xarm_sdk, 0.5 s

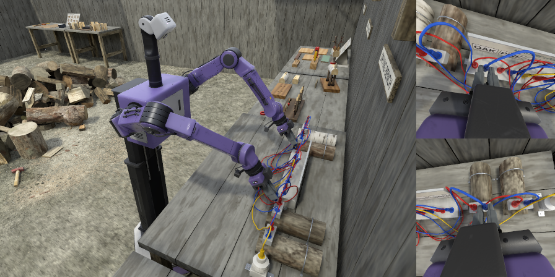R 690 -154 171, 61 8 -79, 12 -99 0, 11. L 670 312 140, 61 5 -79, 8 -100 0, 12. Base. Camera 821 -894 883, -41 74 -53, 88 47 -2
right.set_servo_cartesian([690.0, -153.8, 170.9, -180.0, -37.7, 7.0])
right.set_gripper_position(101)
left.set_servo_cartesian([669.8, 311.8, 139.8, 179.8, -37.7, 4.8])
left.set_gripper_position(105)
base.move(0.0, 0.0, 0.0)

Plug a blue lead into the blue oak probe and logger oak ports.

right.set_servo_cartesian([689.1, -152.1, 133.2, -179.9, -38.0, 7.1])
right.set_gripper_position(1)
left.set_servo_cartesian([670.1, 310.8, 100.0, 179.9, -38.1, 4.6])
left.set_gripper_position(0)
